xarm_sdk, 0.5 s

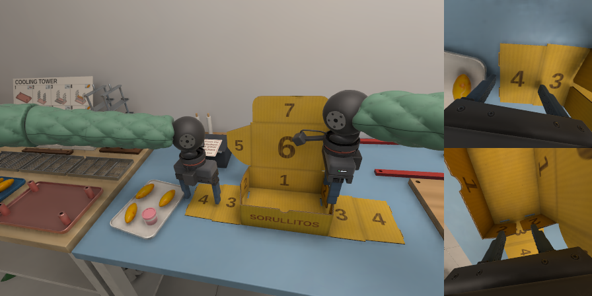R 776 -234 888, 2 0 -100, 100 8 2, 53. L 745 104 822, -4 -6 -100, -6 -100 6, 88. Camera 304 -144 1310, 78 30 -55, 30 -95 -9
right.set_servo_cartesian([775.8, -234.5, 888.0, 178.7, 0.2, 94.4])
right.set_gripper_position(412)
left.set_servo_cartesian([745.2, 103.6, 821.8, 176.7, 1.9, -3.6])
left.set_gripper_position(682)

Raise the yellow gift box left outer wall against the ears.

right.set_servo_cartesian([774.9, -234.6, 872.2, 179.8, 0.1, 94.3])
right.set_gripper_position(429)
left.set_servo_cartesian([745.7, 95.2, 812.8, 176.7, 2.0, -3.9])
